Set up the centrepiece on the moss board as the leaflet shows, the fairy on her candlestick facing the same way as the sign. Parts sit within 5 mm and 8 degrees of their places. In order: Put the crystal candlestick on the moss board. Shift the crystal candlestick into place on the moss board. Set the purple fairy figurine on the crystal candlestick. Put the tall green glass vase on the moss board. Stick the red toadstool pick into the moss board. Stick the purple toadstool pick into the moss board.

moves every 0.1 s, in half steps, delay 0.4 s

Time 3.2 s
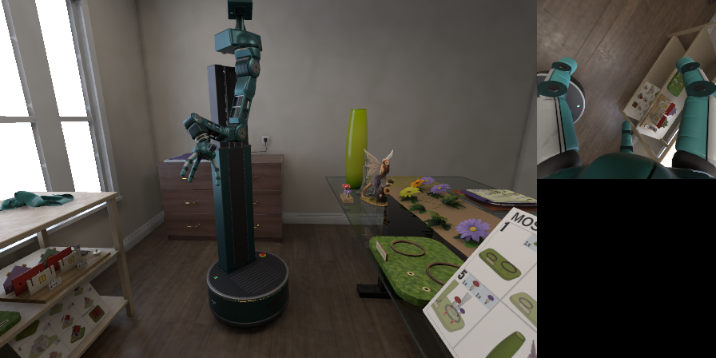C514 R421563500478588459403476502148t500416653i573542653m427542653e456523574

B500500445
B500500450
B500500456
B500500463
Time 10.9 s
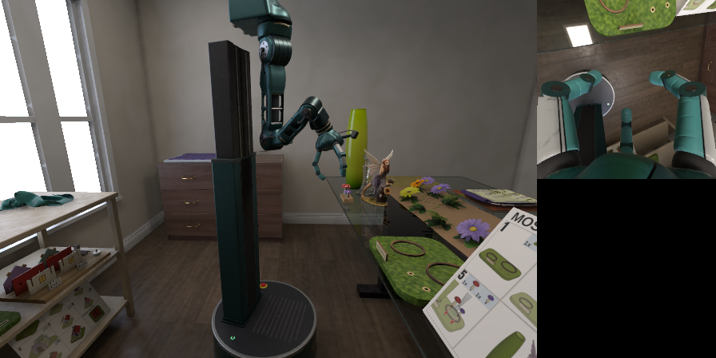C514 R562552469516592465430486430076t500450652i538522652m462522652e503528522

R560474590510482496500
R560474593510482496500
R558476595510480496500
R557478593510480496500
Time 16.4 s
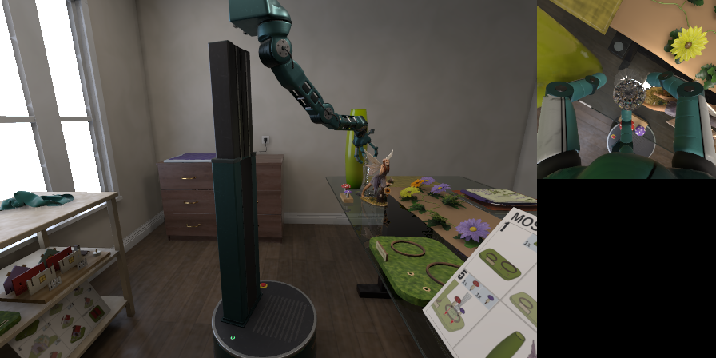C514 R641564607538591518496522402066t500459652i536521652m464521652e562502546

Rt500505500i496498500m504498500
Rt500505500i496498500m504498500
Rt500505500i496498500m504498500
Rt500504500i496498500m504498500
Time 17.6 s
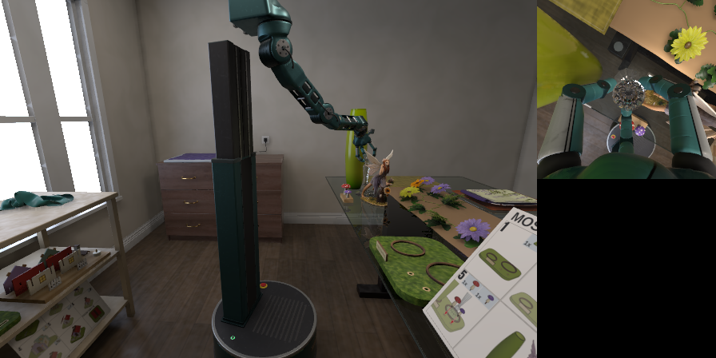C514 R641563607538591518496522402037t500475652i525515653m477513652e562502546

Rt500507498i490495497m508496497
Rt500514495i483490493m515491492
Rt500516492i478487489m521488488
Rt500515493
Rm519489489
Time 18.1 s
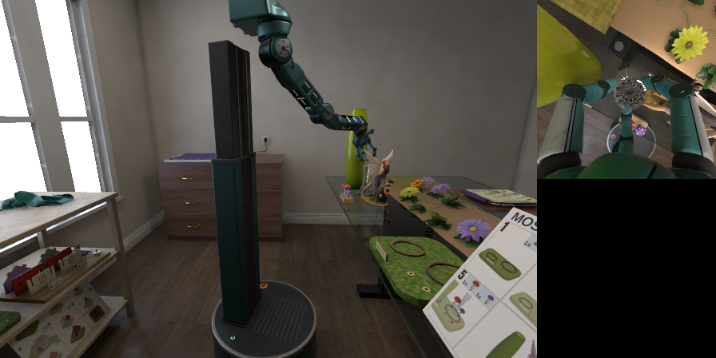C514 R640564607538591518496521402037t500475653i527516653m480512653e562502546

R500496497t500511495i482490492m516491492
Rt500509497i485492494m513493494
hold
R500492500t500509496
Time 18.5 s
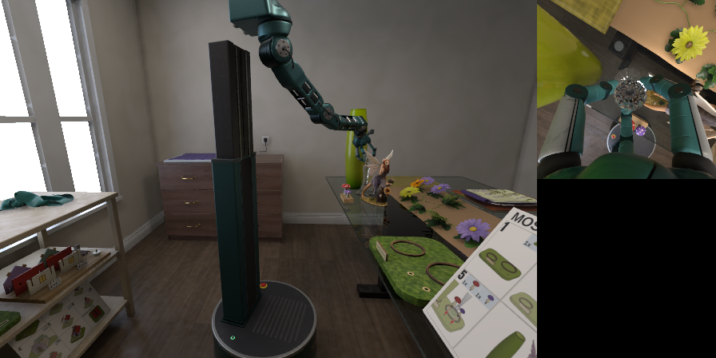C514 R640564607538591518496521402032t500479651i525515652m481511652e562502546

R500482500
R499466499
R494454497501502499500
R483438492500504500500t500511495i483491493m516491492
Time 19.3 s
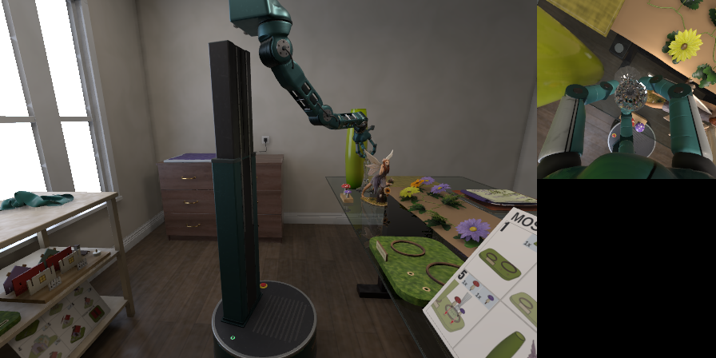C514 R639555606538591518495522403031t500480651i525515652m481511652e559505545

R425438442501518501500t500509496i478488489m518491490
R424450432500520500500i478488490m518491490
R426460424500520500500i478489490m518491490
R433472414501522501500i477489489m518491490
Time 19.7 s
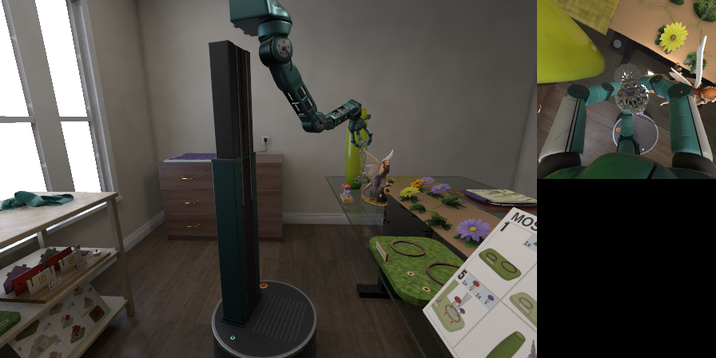C514 R628540599539591516486523404029t500482650i525515652m482510652e550513540

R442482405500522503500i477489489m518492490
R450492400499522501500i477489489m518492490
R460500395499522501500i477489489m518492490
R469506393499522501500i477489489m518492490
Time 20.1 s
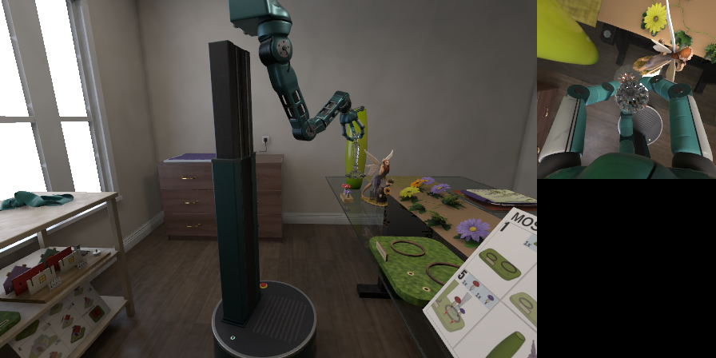C514 R613531584541590511473524407028t500482650i525515652m483510651e538521533

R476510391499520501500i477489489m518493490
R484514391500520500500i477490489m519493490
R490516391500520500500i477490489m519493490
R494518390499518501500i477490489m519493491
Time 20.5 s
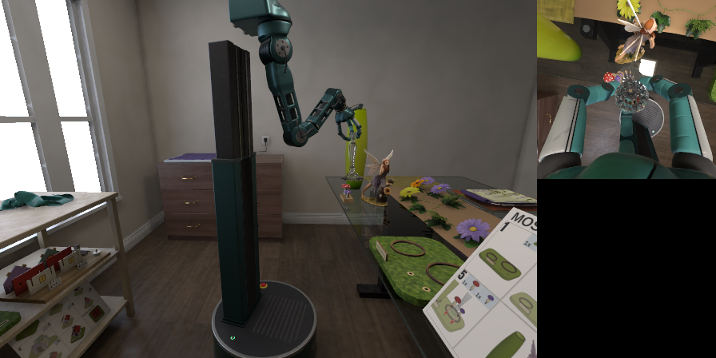C514 R605531562542591505458524412028t500482651i525515652m483510651e527526523

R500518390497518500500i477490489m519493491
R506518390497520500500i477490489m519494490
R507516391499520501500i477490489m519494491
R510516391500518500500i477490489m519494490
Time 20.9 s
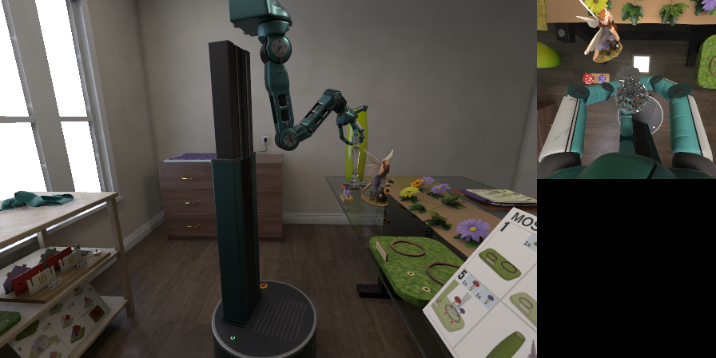C514 R602534540542591500447524419028t500482651i525515652m483510651e518528516

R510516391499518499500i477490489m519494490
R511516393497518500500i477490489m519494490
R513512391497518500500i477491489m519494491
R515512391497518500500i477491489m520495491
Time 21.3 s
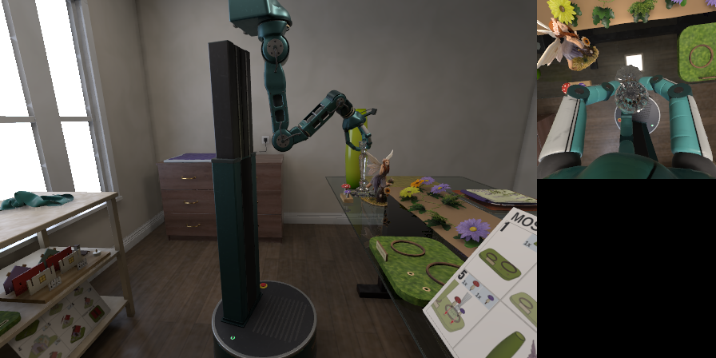C514 R604538517541591495436524427028t500482651i525514652m483510651e515528514

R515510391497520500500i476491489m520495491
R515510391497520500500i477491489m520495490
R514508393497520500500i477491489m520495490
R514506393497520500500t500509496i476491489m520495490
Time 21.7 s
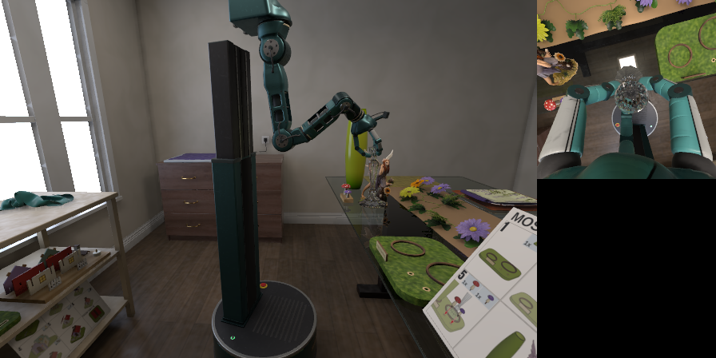C514 R606541497540591490429524434028t500482651i525514652m483510651e517528512

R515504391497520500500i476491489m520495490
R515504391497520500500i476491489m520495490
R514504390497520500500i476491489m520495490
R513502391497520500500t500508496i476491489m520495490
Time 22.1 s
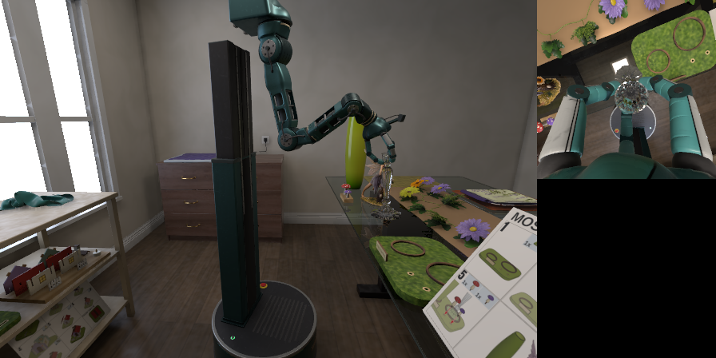C514 R610544471538591482419523446028t500482651i525514652m483510651e525526504

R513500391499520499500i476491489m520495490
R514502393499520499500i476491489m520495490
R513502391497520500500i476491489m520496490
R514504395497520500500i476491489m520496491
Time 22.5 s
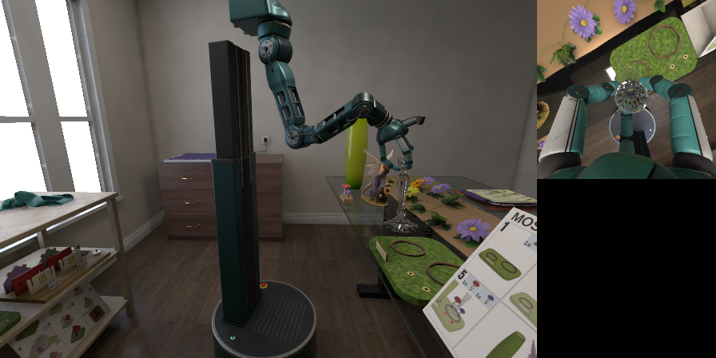C514 R613546448534591477412522458028t500482651i525514652m483510651e532522494

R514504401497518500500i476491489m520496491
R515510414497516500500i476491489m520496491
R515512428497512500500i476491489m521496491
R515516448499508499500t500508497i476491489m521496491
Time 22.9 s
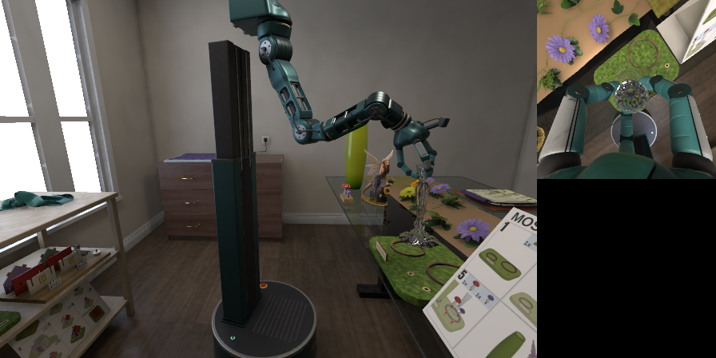C514 R616547427531591472408522469028t500482650i525514652m483510651e537518486

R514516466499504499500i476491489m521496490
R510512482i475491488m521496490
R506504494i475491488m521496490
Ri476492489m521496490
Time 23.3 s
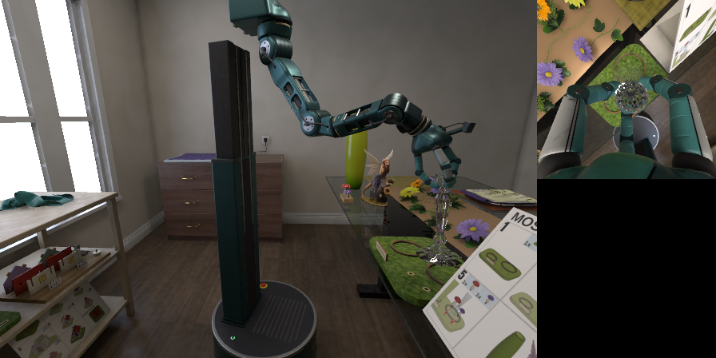C514 R619550409528591469405522479029t500482651i525514652m482510651e544509473

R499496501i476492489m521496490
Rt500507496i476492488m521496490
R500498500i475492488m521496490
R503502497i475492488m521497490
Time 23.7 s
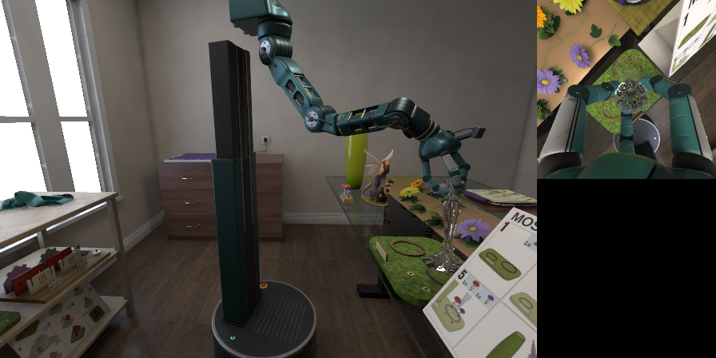C514 R621553406528591468405522480029t500482651i525514652m482510651e545507471

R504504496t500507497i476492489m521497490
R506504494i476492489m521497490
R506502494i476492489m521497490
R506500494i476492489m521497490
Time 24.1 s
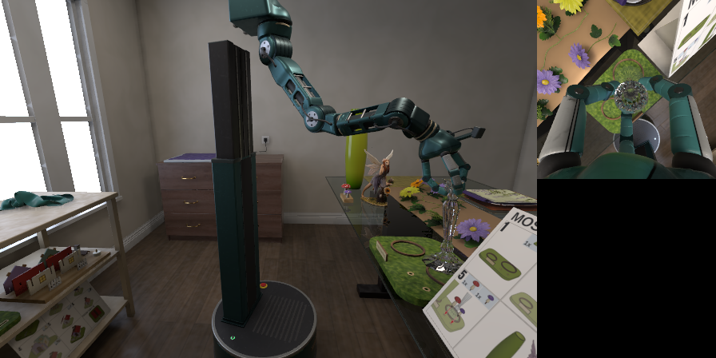C514 R621553406528591468405522480029t500481650i525514652m483510651e546506471

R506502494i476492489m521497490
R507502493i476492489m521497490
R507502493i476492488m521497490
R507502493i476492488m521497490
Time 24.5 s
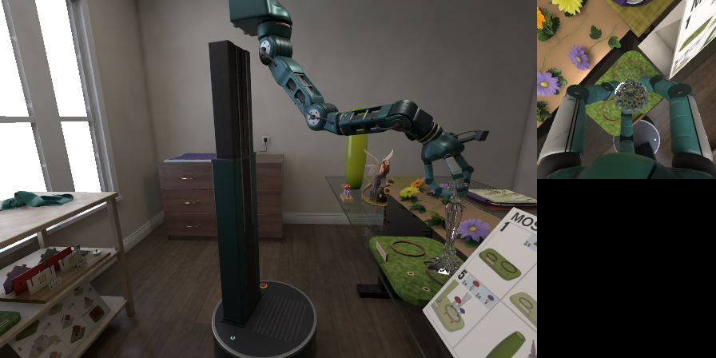C514 R622554404528591468405522480029t500481651i525514652m483510651e547505470

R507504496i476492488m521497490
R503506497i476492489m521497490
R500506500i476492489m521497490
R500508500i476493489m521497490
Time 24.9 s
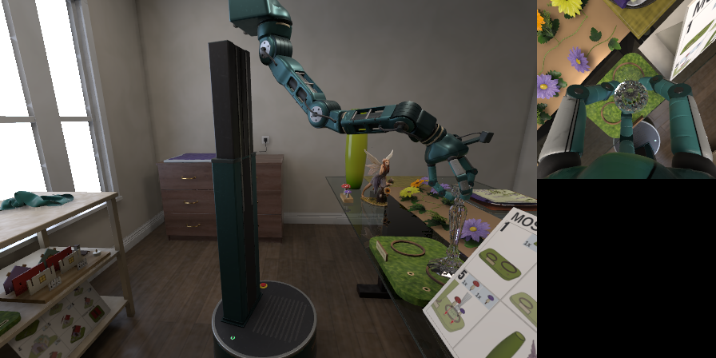C514 R624555403528591468405522480029t500481651i525514652m483510651e548502468

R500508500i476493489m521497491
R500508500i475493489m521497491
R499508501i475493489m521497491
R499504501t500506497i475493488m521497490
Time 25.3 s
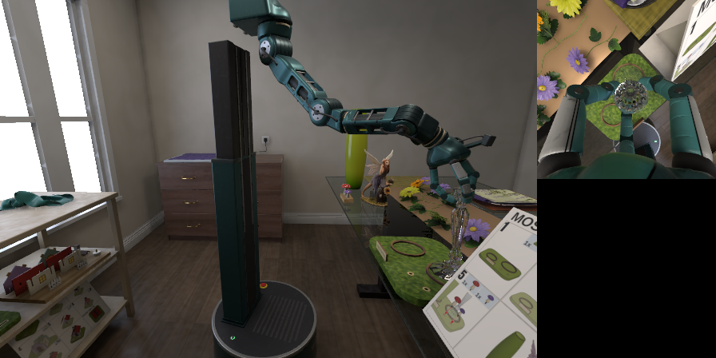C514 R624557402528591468405522480029t500481651i525514652m483510651e549501467

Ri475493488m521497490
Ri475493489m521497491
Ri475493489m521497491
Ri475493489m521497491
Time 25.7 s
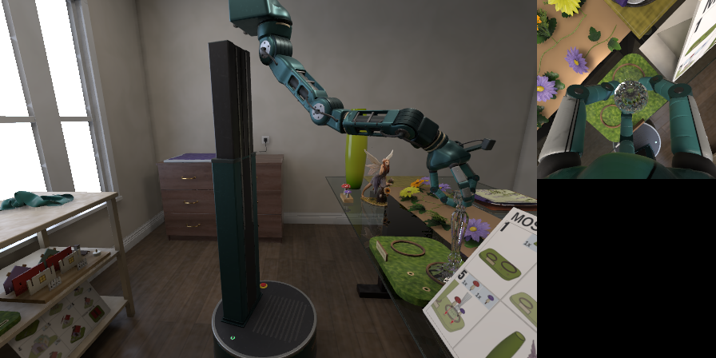C514 R625560402528591468405522480029t500481651i525514652m483510651e549501467

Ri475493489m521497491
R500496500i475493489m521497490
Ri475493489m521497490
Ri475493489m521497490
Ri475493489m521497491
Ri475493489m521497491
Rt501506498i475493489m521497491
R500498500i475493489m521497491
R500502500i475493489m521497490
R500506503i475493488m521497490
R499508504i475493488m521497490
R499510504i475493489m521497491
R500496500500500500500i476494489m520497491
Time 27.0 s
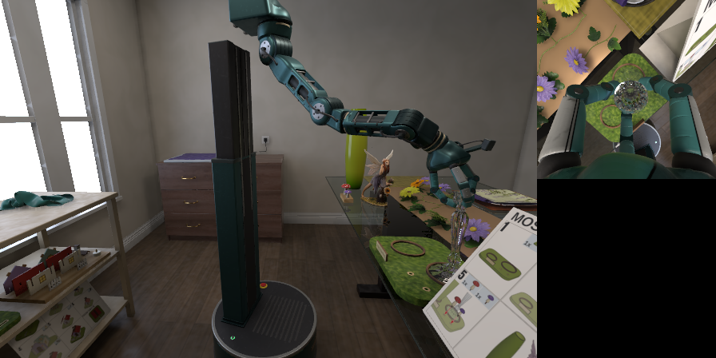C514 R625560402528591468405522480029t500481651i525514652m483510651e550500466

R501490499i474492487m517499493
Rt501507497i474492487m517499493
Ri476493488m517499493
Ri477494490m517499493
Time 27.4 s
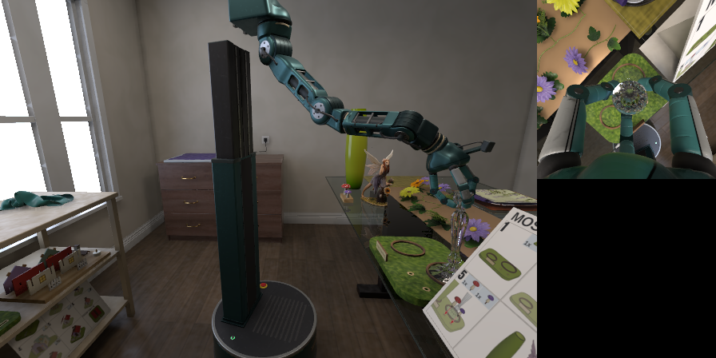C514 R624561402528591468405522479026t500481651i523513651m485509649e550500466

Ri478494490m517499493
Rt500493500i494500497m501501498
R501498501t500494498i504502499m496502499
hold
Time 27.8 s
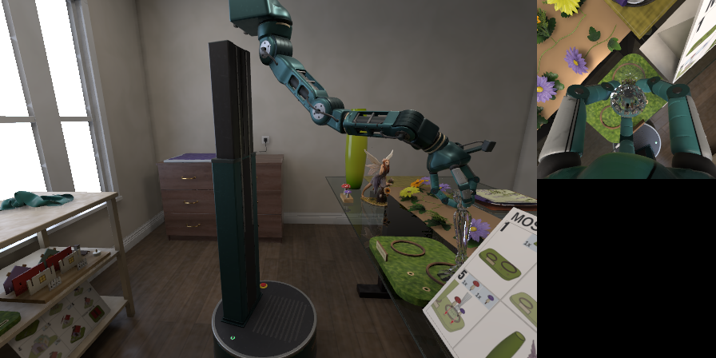C514 R625560402528591468405522480024t500481651i521512650m485509650e550500467

Rt500493499i504502499m496502499
R497498503t500489502i504502499m496502499
R497502503501500501500t500487502i504502499m496502499
Rt500490502i506504500m495503500
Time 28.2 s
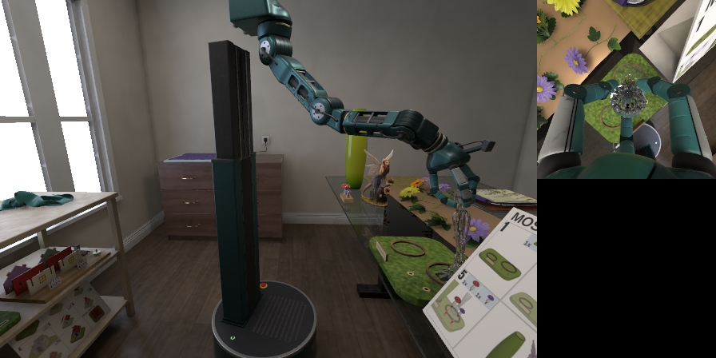C514 R625560402528590468405522479031t500476650i523513649m482510649e550500467

Rt500493501i509505502m492505502
Rt500496501m490506503
Rt500497501m490506503
Ri502501502m492505502
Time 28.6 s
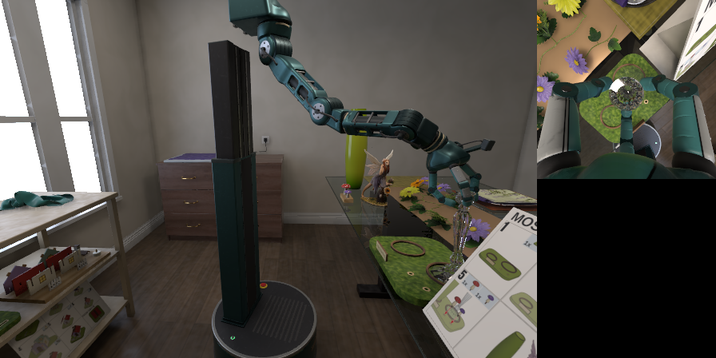C514 R625560402528591468405522480046t500464651i528516648m478513648e550500467

Ri502501502
Rt500499500m497502501
hold
hold
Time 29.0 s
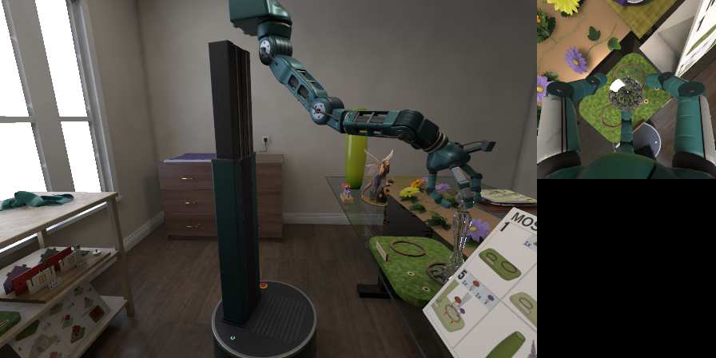C514 R625560402528591468405522480064t500459652i535520650m467519651e550500467

hold
R500500500
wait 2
R494478506
R489456517499500499500
R483448540496498496500
R485454564493494496500
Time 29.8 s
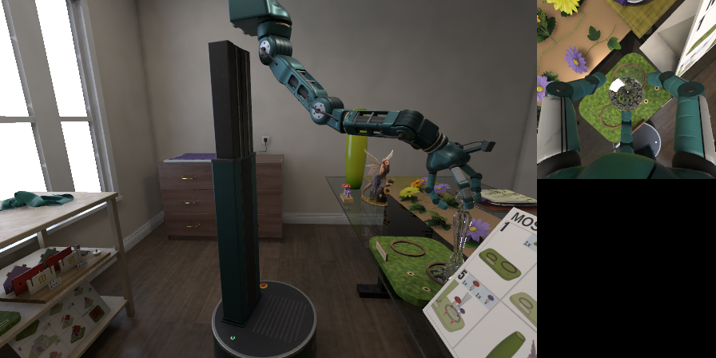C514 R625560402528591468405522480069t500457652i537521652m463521652e550500467

R487464589489490494500
R492476605486488492500
R493486615484486490500
R494486613484484490500
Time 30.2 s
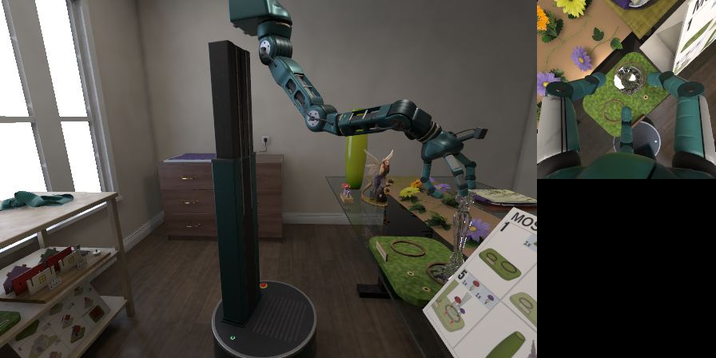C514 R622551409530589466406523477069t500457652i537521652m463521652e544509475

R494486613484484490500
R494486613483486489500
R494488610483486489500
R493486612484484490500
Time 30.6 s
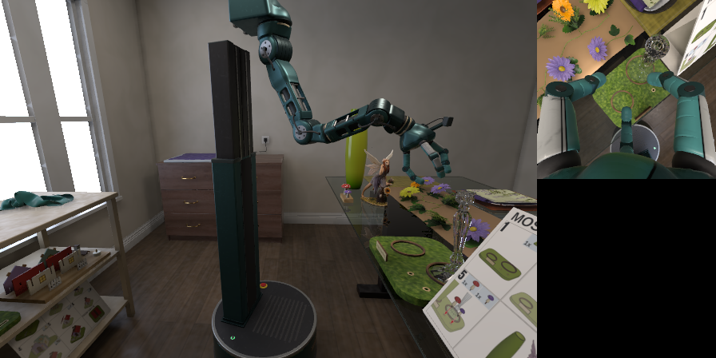C514 R620546432540583460410526465069t500457652i537521652m463521652e535521491

R493484612484484490500
R494484610484486490500
R493484609486486489500
R494484610486484489500
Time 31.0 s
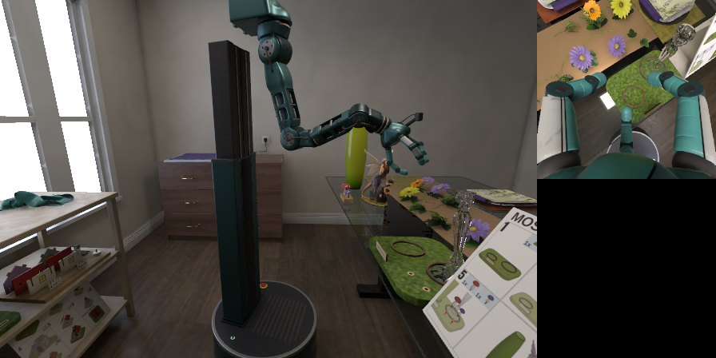C514 R619543455550574455416528453069t500457652i537521652m463521652e523526506

R492484610484484490500
R492484610484486490500
R492482610484486490500
R494482610486484489500
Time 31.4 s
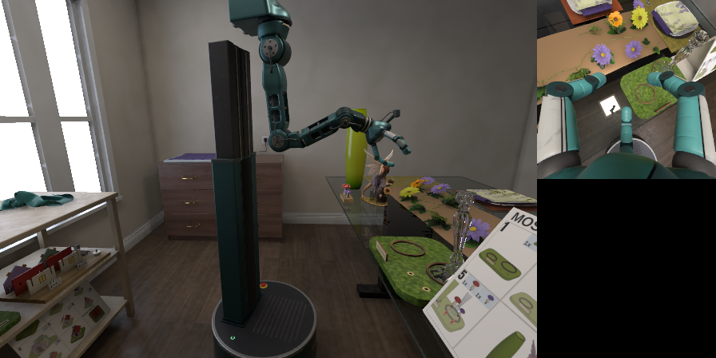C514 R618539478560565453424528441069t500457652i537521652m463521652e511528514

R494482610486484489500
R493482609484486490500
R493480609484486490500
R493482609484484490500
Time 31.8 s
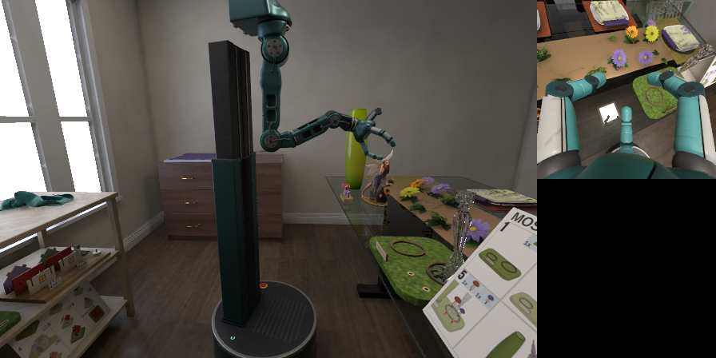C514 R617536498568556452431526432069t500457652i537521652m463521652e503528515

R493482609484484490500
R493482609484486490500
R493480609484486490500
R493480609484486490500
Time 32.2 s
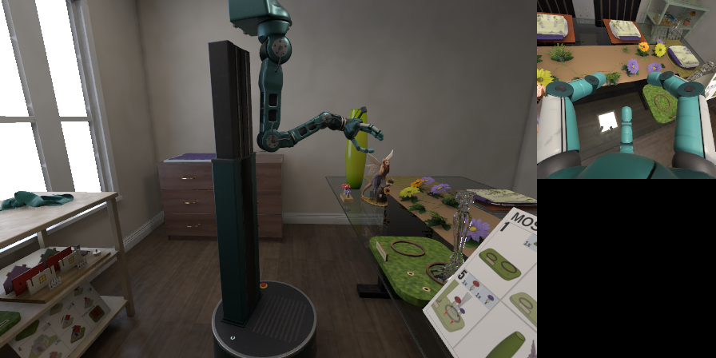C514 R615531524578544455442522422069t500457652i537521652m463521652e502528512

R494482607486486492500
R493486603486486492500
R493488592489486492500
R496490578490488493500
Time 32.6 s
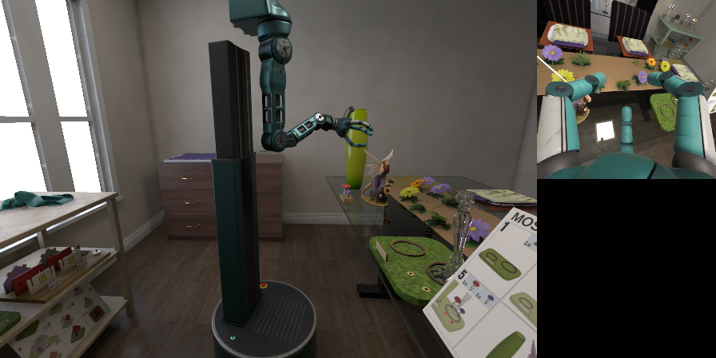C514 R614526547585532458451516414069t500457652i537521652m463521652e508528514

R499492561492490494500
R497494545493494496500
R497496525496496499500
hold
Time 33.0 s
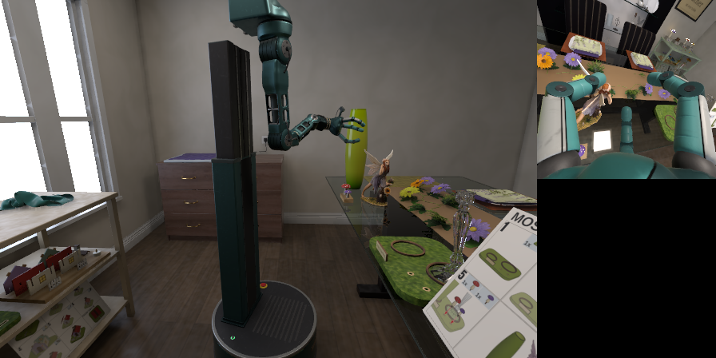C514 R613524564590524463459512409069t500457652i537521652m463521652e513528520

hold
hold
hold
hold
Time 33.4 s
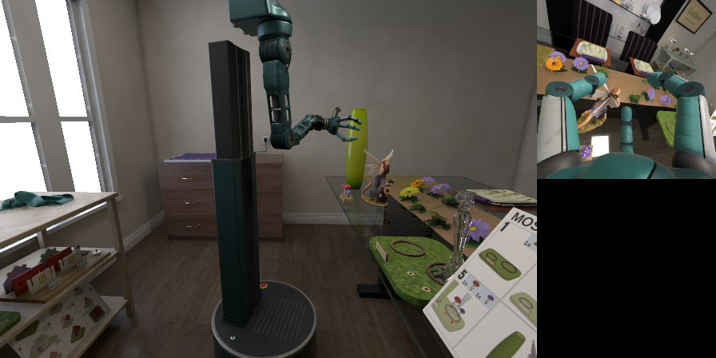C514 R613522573592521465463508407069t500457652i537521652m463521652e516527524

R500504500
R500510500e500508500
R500520500e500520500
R500530500e500532500
R500538500e500540500
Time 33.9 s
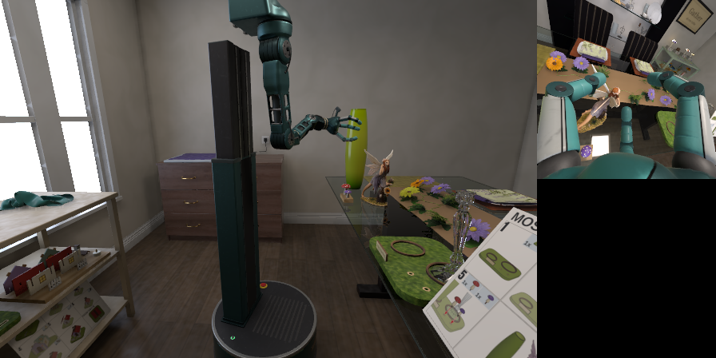C514 R613522573592521466463508407069t500457652i537521652m463521652e516527524

R500546500e500544500
R500554500e499544499
R500550500e499542499
R500544500e500542500
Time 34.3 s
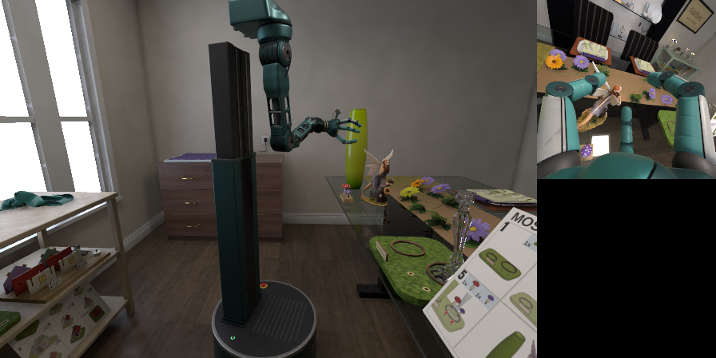C514 R613528573592521466463508407069t500457652i537521652m463521652e516533524

R500540500e500542500
R500542500e500542500
R501540499e500542500
R501542499e500542500
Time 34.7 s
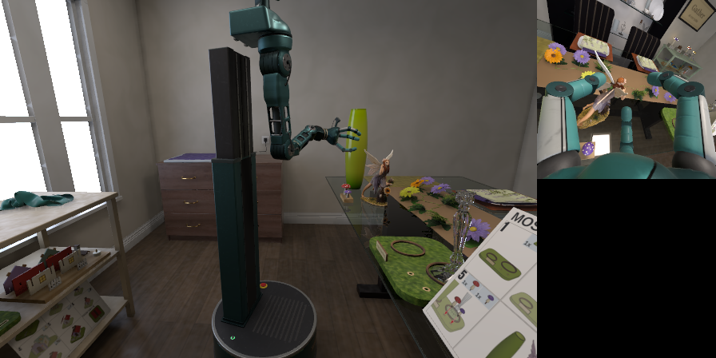C514 R613538573592521466463508407069t500457652i537521652m463521652e515542524

R500542500e500542500
R500544500e500544500
R500544500e500544500
R500542500e500544500
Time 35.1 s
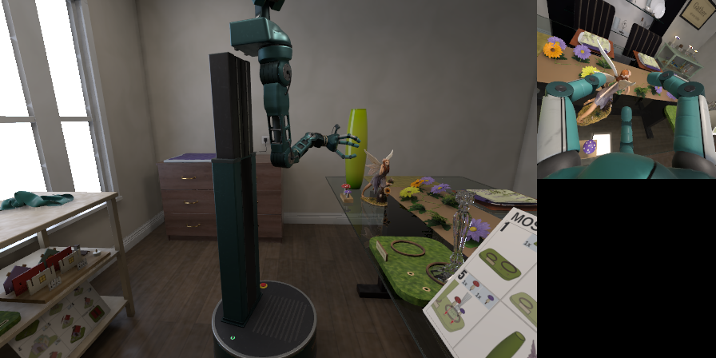C514 R613546573592521466463508407069t500457652i537521652m463521652e515549524

R500542500e500544500
R500544500e500544500
R500544500e500544500
R500542500e500544500
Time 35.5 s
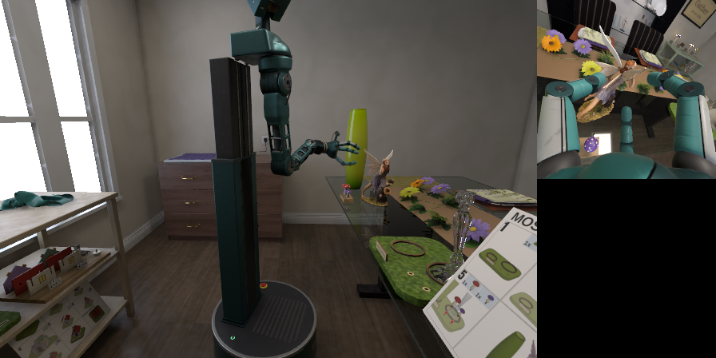C514 R613555573592521466463508407069t500457652i537521652m463521652e515558524

R500542500e500544500
R500544500e500544500
R500544500e500544500
R500544500e500544500
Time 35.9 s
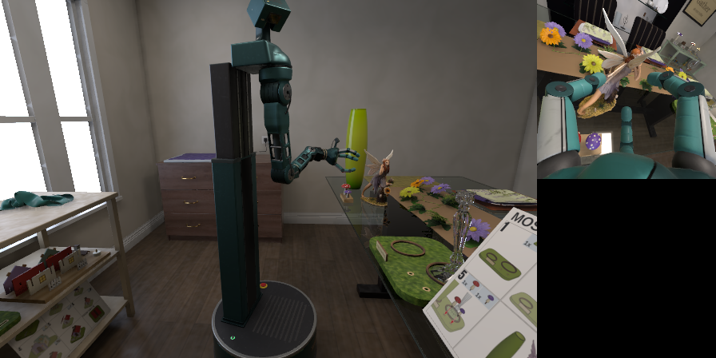C514 R613565573592521466463508407069t500457652i537521652m463521652e515569524

R500540500e500544500
R500534500e500544500
R500526500e501538501
R500516500e500524500
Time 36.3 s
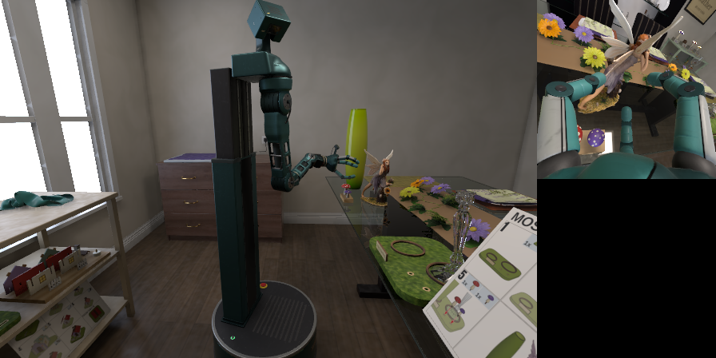C514 R613574573592521466463508407069t500457652i537521652m463521652e516578524

hold
hold
Rt500494500i496498500m503498500
Rt500485500i496498502m504498502
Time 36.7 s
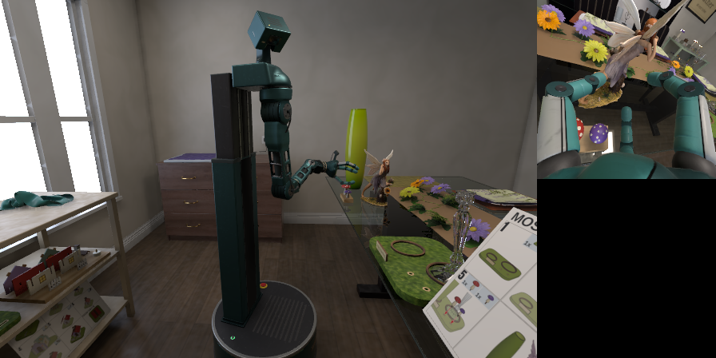C514 R613581573592521466463508407069t500457652i537521652m463521652e516586524

Rt500485500i496498502m504498502
Rt500487500i496498502m504498502
Rt500491500i494497500m506496500
Rt500493500i493496500m507496500
